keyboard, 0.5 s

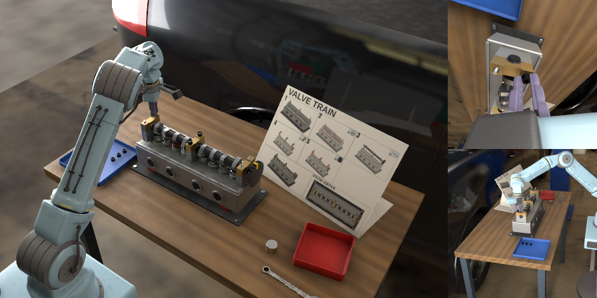R -227 836 1187, 1 100 0, 13 0 99, 12. Base. Camera 1030, 0 64 77, 100 0 0

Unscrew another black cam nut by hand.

> d1 r1 w1 q15 x12
